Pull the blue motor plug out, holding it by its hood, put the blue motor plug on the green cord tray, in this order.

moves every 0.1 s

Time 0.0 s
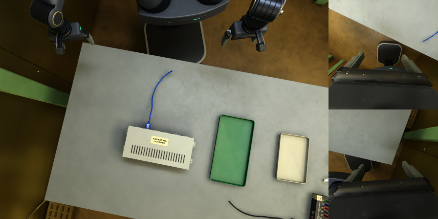C584 R408712337500600500401500485110e439629405 L569702337500600500401500485110e593629410

R501499501500500500460 L500499501
R506500496499501500460
R514501489497502500460
R525503479494503500500 L501500501
R534503472492504500500
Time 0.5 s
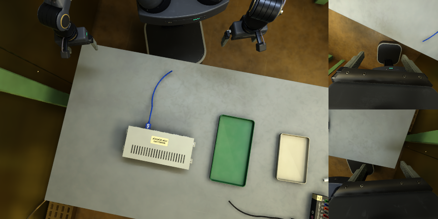C584 R415713331500600495401499488092e439629405 L569702337500600500401500485110e592629410

R540504467491504500460
R543504464490505500465
R543505463489505500500
R542504464489505500500
R542504465490505500500
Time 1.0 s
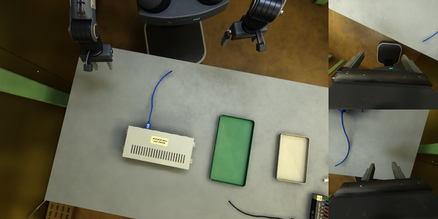C584 R436716312498597478400498497050e438630400 L569702337500600500401500485110e593629410

R542503464490505500500
R543504463490505500500
R543504463489506500500
R541504464489506500500
R541503465490505500500
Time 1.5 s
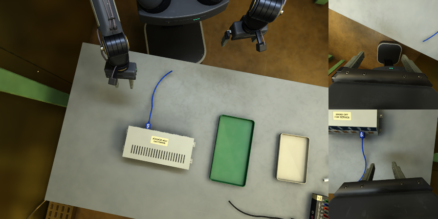C584 R456718295495593463400498506050e439633387 L569702337500600500401500485110e593629410

R542503464490505500500
R542503464490505500500
R539506465489506500500
R535509466488506501500
R528516467490505501500
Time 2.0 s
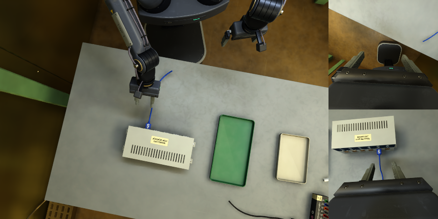C584 R477721276491584447401499516050e450637370 L569702337500600500401500485110e593629410

R520525470495502500500e519518466
R511529475e512520469
R503526483e507517477
R499516491499500500500
R498506497
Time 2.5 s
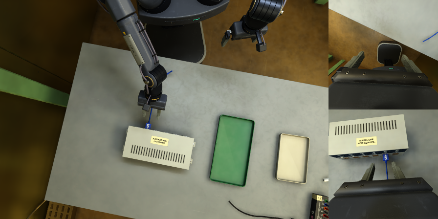C584 R483733264489582444402500518050e456645357 L569702337500600500401500485110e593629410

hold
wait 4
R499498502
hold
hold
hold
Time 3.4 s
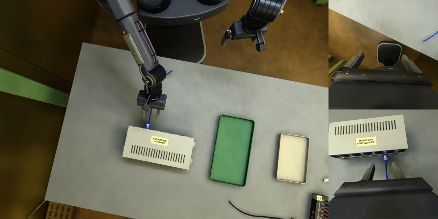C584 R482733265490582444402500518050e456645357 L569702337500600500401500485110e593629410

R497510499
R493520497
R490527495
R490527494
R493523493
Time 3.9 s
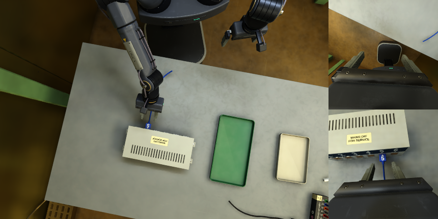C584 R479742263489582444402500518050e457649353 L569702337500600500401500485110e593629410

R496518493
R497514492
R498512493
R499507495
hold
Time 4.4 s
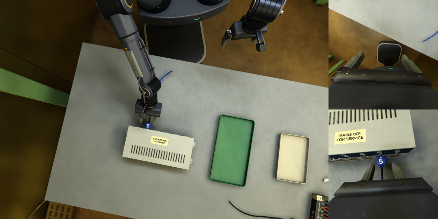C584 R478751258489582444402500518050e459654348 L569702337500600500401500485110e593629410

R500499501
R500499502500500500460
R500499501500500500460
R500499501500500500460
hold
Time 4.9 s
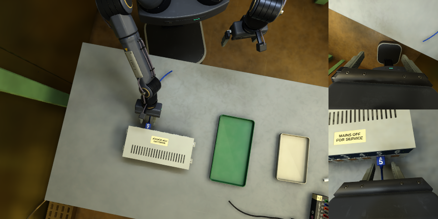C584 R477751258489582444402500518040e459654348 L569702337500600500401500485110e593629411

R500499501500500500460
hold
hold
hold
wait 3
R496499506
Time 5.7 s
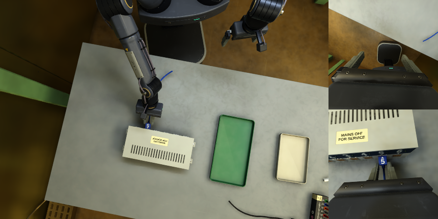C584 R479751258490582444402500518024e459654348 L570702337500600500401500485110e593629411

R497499510
R498499515
R499498520
R501495526
R501488522
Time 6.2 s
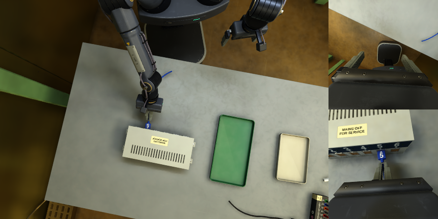C584 R479750264490581442402501518005e460650351 L569702337500600500401500485110e593629411

R500501500500500500500
hold
hold
hold
hold
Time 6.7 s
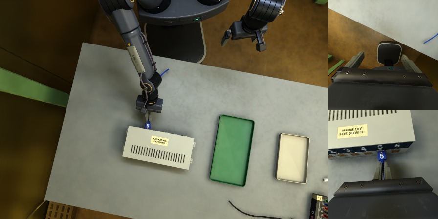C584 R479750262491581442402501517005e461651351 L569702337500600500401500485110e593629411

hold
hold
R500499503501500500539
hold
hold
hold
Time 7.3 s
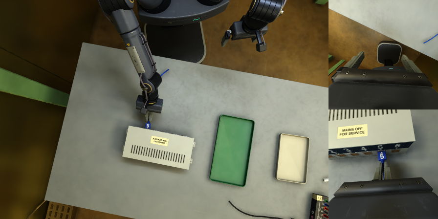C584 R479750262491581442402501517005e460651350 L569702337500600500401500485110e593629411

hold
hold
hold
hold
hold
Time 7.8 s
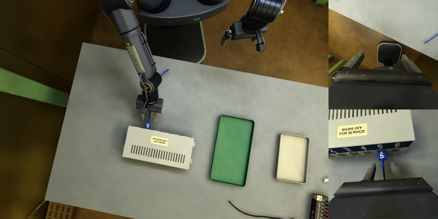C584 R479750263491581443402501517044e460651350 L569702337500600500401500485110e593629410

R499500498
R498502493501501500500
R498503490
R498503489
R499502489501500501500
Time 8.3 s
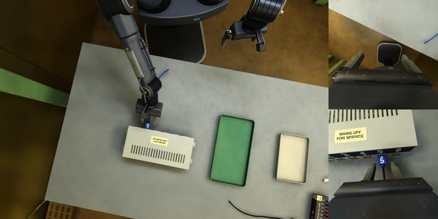C584 R478752259490582444402501518044e459654348 L569702337500600500401500485110e593629410

R498502490501501501500
R499501494
hold
R500499500
R500499501500500500460
R500499501500500500460
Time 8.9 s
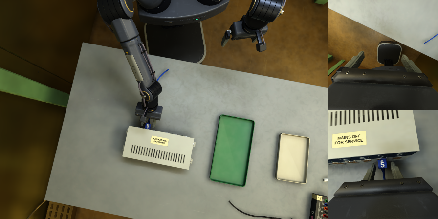C584 R478752256489583445402499519044e459656346 L569702337500600500401500485110e593629411

R500499501500500500460
hold
R500499501500500500460
R499499501500500500472
hold
hold
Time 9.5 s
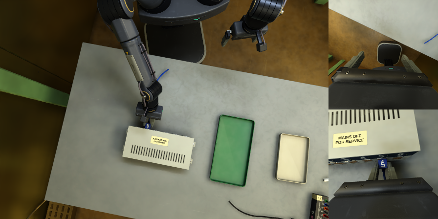C584 R478752256489583445402500519024e459656346 L569702337500600500401500485110e593629411

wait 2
R499499506
R500499510
R501499515
R502498519
R503495523
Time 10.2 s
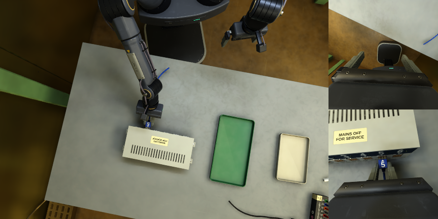C584 R479752259489582444402500519024e460654348 L569702337500600500401500485110e593629411

R504490521
R504477516500500500500
R502463511
R502452509
R502447509
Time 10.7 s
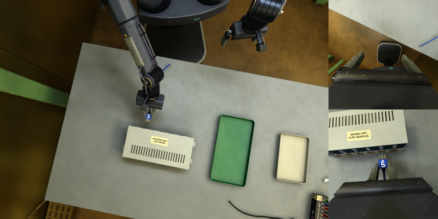C584 R480738267489582445402499519024e458645357 L569702337500600500401500485110e593629410

R502447509
R502449508
R501459506e491491515
R501471505e493495510
R500485503
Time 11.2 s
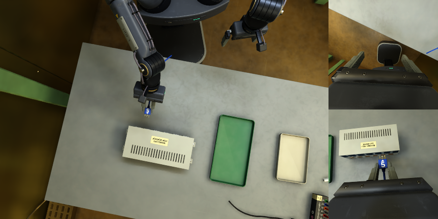C584 R481716270489583445402499519024e453638367 L569702337500600500401500485110e593629410

hold
hold
hold
hold
hold
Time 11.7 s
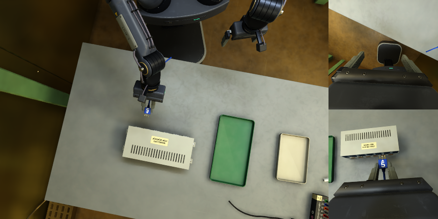C584 R481715270489583445402499519024e453638367 L569702337500600500401500485110e593629410

hold
hold
B503505499
B507513498
B513523496
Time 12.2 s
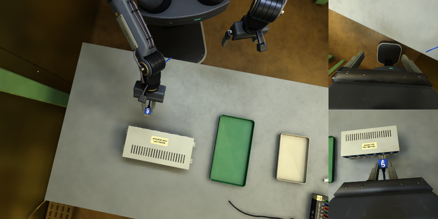C584 R482715270489583445402500519024e455638367 L571702336500600500401500485110e595629409

B518532496
B523540495
B527548493
B530553492
B532557492
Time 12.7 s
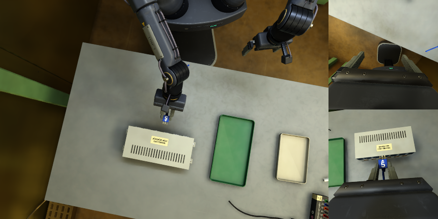C584 R502715261488583445402499521024e476638359 L592702326500600500401500487110e617629399

B534561491
B534562491
B535562491
B533559492
B530554492
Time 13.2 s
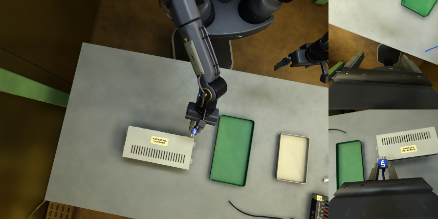C584 R528715250486583445403499524024e507638348 L620702312500600500401500490110e649629383

B528551493
B524543494
B520535495
B514525496
B509517498
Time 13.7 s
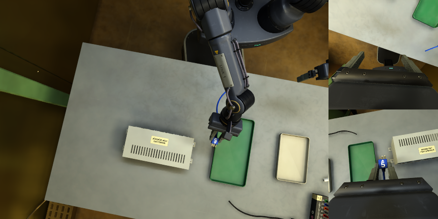C584 R549715240484583446404499526024e528638340 L643702300500600500400500492110e671629372

hold
hold
hold
hold
hold
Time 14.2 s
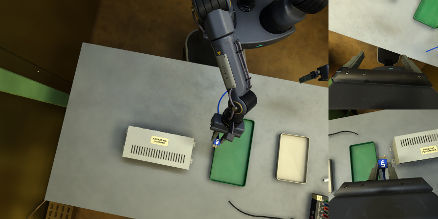C584 R550715240485583446404500526024e530638339 L644702299500600500400500492110e673629371

hold
hold
hold
hold
hold
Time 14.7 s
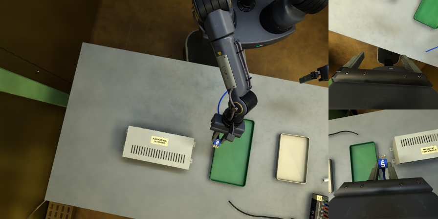C584 R551715240485583446404499526024e530638339 L644702299500600500400500492110e673629371

hold
hold
R509500494
R518500485500501500500
R530501475
R536502468499502500500
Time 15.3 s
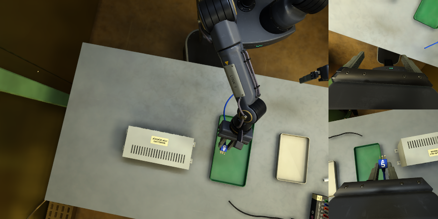C584 R559715232484583446404499528024e534641333 L644702299500600500400500492110e673629371

R538505465498502500500
R535509464498502500500
R527518464
R517526467499501500500
R507527475
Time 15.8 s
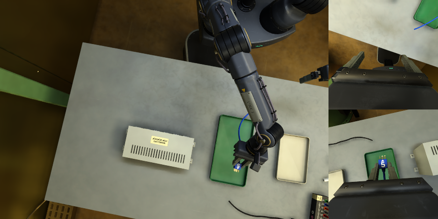C584 R574725214482582446405500531024e549656316 L644702299500600500400500492110e673629371

R500521484
R497510493
hold
hold
hold
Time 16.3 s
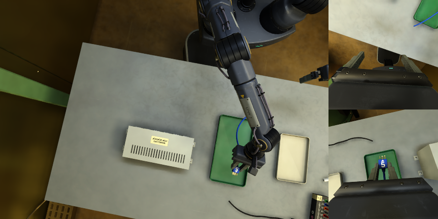C584 R573729211482582445405500530024e551661312 L644702299500600500400500492110e673629371

hold
hold
hold
R498510497
R496522493
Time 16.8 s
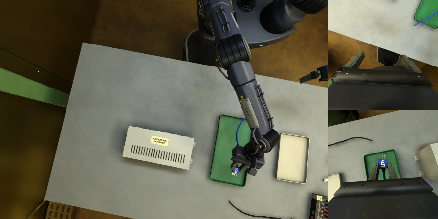C584 R573730210482582445405500530024e551662311 L644702299500600500400500492110e673629371

R494537488
R493543484500501500500
R493544485
R495538489
R496530494
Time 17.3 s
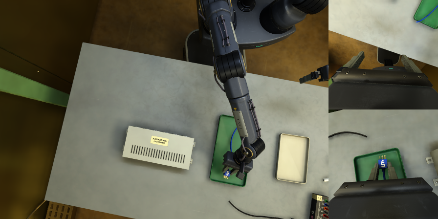C584 R570752203482582446405500531024e554676304 L644702299500600500400500492110e673629371

R498522498e499518493
R499515501
R500512502
R501505501
R500501501
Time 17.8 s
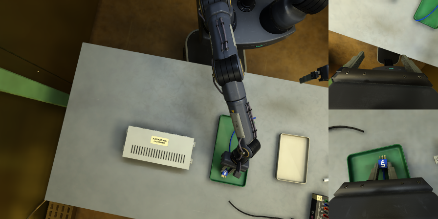C584 R570759202482582446405500531024e554682302 L644702299500600500400500492110e673629371

hold
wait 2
R500499501500501500522
hold
R500499501500500500500
hold
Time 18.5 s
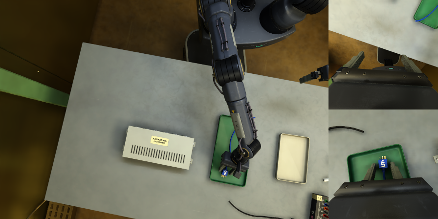C584 R570759202482582446405500532046e554682302 L644702299500600500400500492110e673629371

hold
hold
R500494502
R500483502
R502470506
R504459512
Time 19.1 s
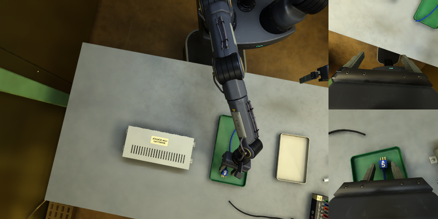C584 R570753203482582446405500532046e553678303 L644702299500600500400500492110e673629371

R506456519
R507457523
R507462524
R505471519
R503483512
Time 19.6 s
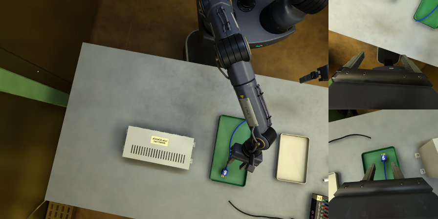C584 R573734212482582445405500532046e551661312 L644702299500600500400500492110e673629371

hold
hold
hold
R500499501
hold
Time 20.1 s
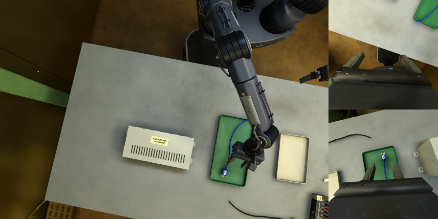C584 R574732214482582446405500532046e551659313 L644702299500600500400500492110e673629371

hold
hold
hold
hold
hold
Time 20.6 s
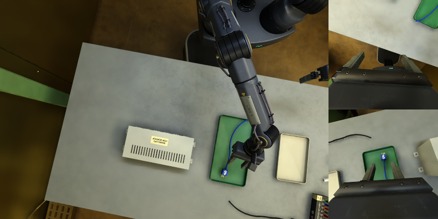C584 R574732214482582446405500532046e551660313 L644702299500600500400500492110e673629371

done
